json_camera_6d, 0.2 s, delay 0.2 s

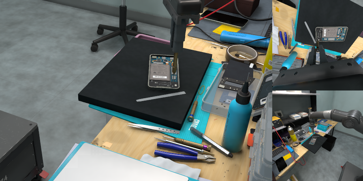R 88 -101 839, -4 82 58, -19 -57 80, 13. Camera 532, 4 -82 -57
{"arm": {"position": [0.088, -0.101, 0.839], "rotation": [-0.981, 0.081, -0.177, -0.191, -0.572, 0.798], "gripper": 0.013}}

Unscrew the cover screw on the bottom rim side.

{"arm": {"position": [0.088, -0.098, 0.840], "rotation": [-0.984, 0.071, -0.165, -0.176, -0.573, 0.800], "gripper": 0.009}}
